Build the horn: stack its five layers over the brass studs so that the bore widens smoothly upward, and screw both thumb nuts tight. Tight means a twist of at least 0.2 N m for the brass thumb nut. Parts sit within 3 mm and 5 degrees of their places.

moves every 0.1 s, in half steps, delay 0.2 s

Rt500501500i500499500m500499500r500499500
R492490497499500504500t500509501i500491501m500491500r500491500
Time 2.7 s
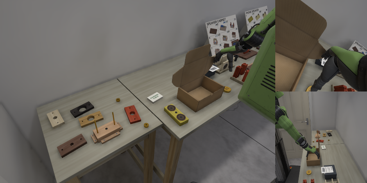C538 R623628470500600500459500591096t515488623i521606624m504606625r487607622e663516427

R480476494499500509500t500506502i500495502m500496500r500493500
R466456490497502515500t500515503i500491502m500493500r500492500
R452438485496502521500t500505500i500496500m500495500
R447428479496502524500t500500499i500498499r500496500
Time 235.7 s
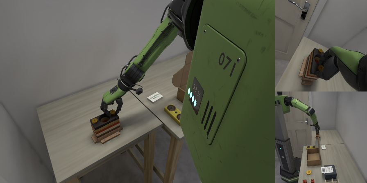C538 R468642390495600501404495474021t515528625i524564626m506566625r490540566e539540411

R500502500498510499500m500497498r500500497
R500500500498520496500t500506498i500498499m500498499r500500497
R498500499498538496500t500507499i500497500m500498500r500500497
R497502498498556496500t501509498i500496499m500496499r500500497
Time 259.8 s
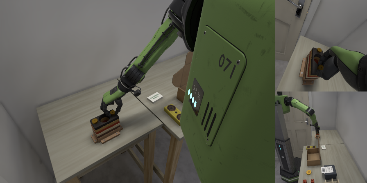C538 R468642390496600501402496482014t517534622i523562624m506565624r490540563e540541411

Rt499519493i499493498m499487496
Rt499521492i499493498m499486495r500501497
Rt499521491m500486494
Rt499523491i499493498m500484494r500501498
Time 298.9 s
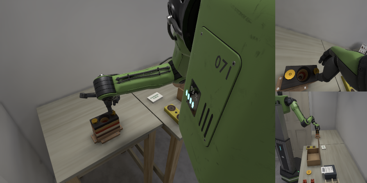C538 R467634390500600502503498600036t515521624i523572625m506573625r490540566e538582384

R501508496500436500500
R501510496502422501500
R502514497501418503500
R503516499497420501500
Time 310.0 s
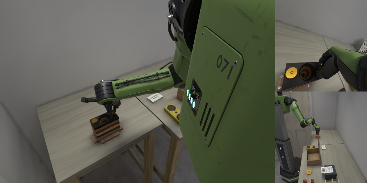C538 R467642390500600498506502600015t516531625i524561625m506562625r490541565e538585381

R500502500500504500500r500500499
R500502500500506500500i500498500m500498500
R500500500500508500500i500501500m501500500
R503500499500508500500t499505499i500499499m500498499r500500499
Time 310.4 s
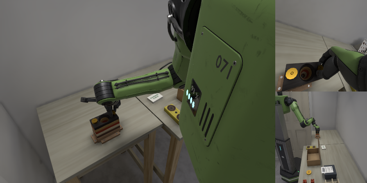C538 R467642390500600498509502600015t516531624i524561626m506562626r490541564e537585381

R500502500500508500500i499498499m500497499r500500498
R500500500500508500500t500503500i500495500
R500500500500508500500t499504499i500497500m500498499r500500498
R500502500501510498500i500496499m500497499
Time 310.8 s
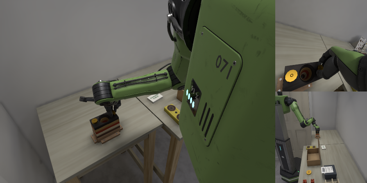C538 R467642390500600499515502599012t516533624i524559625m506561625r490541563e536586380

R500502500501508498500t499502499
R500500500500506500500i499497500m500498500
R501500498500504500500t500501500i499498500r500500501
R501500498500504500500
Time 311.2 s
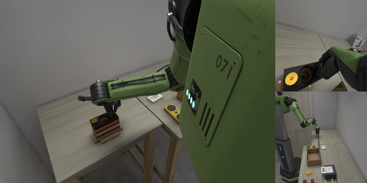C538 R467642390500600499521501598012t516532624i524558625m506561625r490541562e534587379

Rt500501500r500500502
R500502500500502500500
R500502500500502500500i500499499
Rr500500501
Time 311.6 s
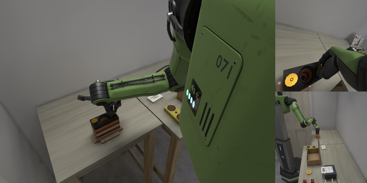C538 R467642390500600499523501597013t516531624i524558626m506561626r490541563e534587378

Rt500501500i500499500
hold
hold
Ri500503500m500500499
Ri500499500m500498500r500500501
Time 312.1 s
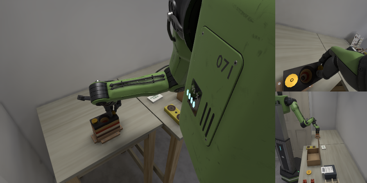C538 R467642390500600499524501597014t516531624i524558626m506562626r490541564e534587378

Ri500500499m500500499
Rm500498500
hold
R500502500m500499500
Ri499502500
hold
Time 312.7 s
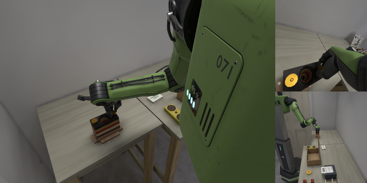C538 R467642390500600499524501597016t516530625i524560625m506563626r490541565e534587378

Rt499503499i499500500m500498499
Rt499502499i500499500m500498499
Rt499498500i500503500m500502500
Rt500493500i500508500m501506500r500499501
Rt500493500i500509500m501507500
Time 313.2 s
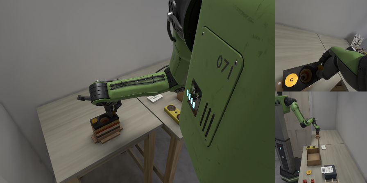C538 R467642390500600499524501597019t515529624i524562625m506565625r490541565e534587378

R500502500
Rm500503500
hold
hold
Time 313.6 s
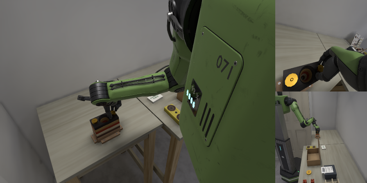C538 R467642390500600499524501597034t515523624i524572625m507571625r490540566e534587378

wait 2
R499502497499484502500t500499500i500501500m500501500
R501500498497466501500
R501500498498446499500
R499500497499430502500
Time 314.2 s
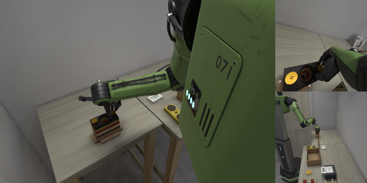C538 R467642390500600499512501599035t515522624i524572625m507572625r490540566e537586380

R501500496501424503500
R501502496502424501500
R501502496503424502500
R502502497502426504500t500502500i500497500m500498500
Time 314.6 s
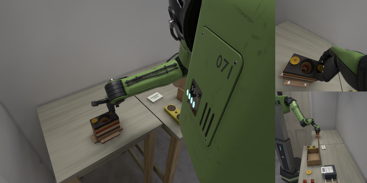C538 R467642390501600499458501591035t515522624i524573625m506572625r490540566e547575390

R501502498501440503500t501506499m500497499r500500499
R499500502502458501500t500502500m500498500r500501500
R499502504500476500500t500506499i500498499m500497499r500500499
R499502502t499501500i500497500m500498500r500500501
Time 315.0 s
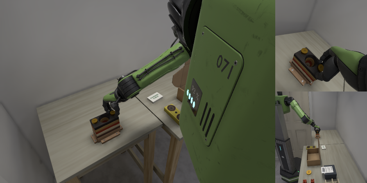C538 R468642390499600501422499562029t516525624i524570625m506570625r490540566e549561400

R499502502500498500500t499503501i500496501m500496501
Ri500497501m500497501
Rt500503500i500495500m500496500
Rt501504499r500500499
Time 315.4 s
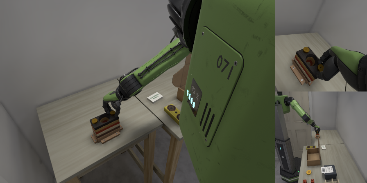C538 R468642390499600501419499559024t515528624i524567626m506567626r490540566e549559401

Rt501512497i499492498m500493498r500500497
Rt500502499i499497499m500498499r500500499
R498502499t501508498i499495498m500496498r500500499
Rt501497501i500501500m500501501r500500502
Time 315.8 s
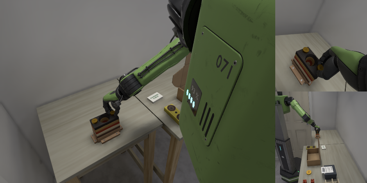C538 R468642390499600501419499559014t514533623i524562625m506562624r490540564e549559401

Rt501504500i500497500m500498500r500501500
Rt502510497i499493498m500494498r500500497
Rt502515495i498491497m500492497r500500497
Rt502511497i499492498m500494498r500500497
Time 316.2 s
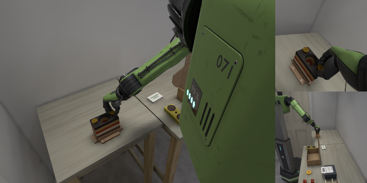C538 R468642390499600501419499559014t514533623i524563625m506562625r490541564e549559401

Rt502508498i499495499m500497499r500500497
Rt502506498i499496499
Rt502504499i499498499m500498499r500500497
Ri499498500m500498500r500501497
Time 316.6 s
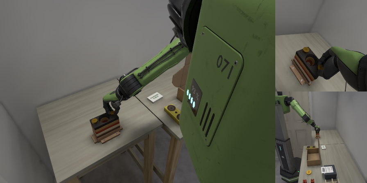C538 R467642390499600501419499559011t514534623i524560625m506561624r490540560e549559401

R500500500500502500500t502502500i499500500m500499500
R500502500500510500500i500499500r500502499
R500502500500520500500t501501500r500501501
R501502498500526500500t501500500i500499500m500499500r500500502
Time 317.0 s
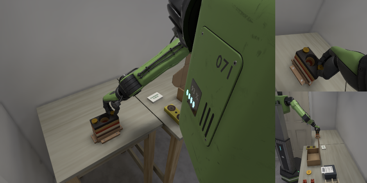C538 R467642390499600501421499561012t515533623i524561625m506561625r490542557e549560400

R498502499501528498500t500499500m500499500r500499503
R500502500501520498500i499499500m500499500r500499503
R499502502500512500500r500499503
hold
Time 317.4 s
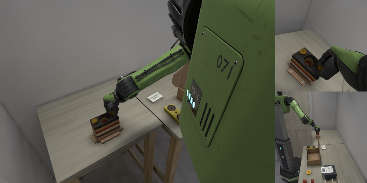C538 R467642389500600501433499574015t514531624i524561625m506562625r490541560e549567396

R502502501500504500500t501502500
hold
hold
R499502497t501501500
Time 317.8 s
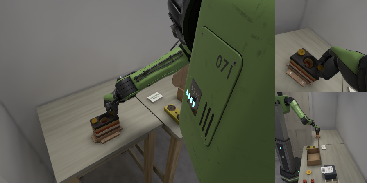C538 R468642390499600500436499577015t514531624i524562626m506562625r490541562e549567395

Rt502500500i500499500m501500500r500500501
hold
Rt501500500r500500502
Rt501503499m500498499
Rt500505499i499496499m500496499r499500500
Rt501511498i499493498m500494498r500500498
Rt500500501i500497499m500499500r500500502
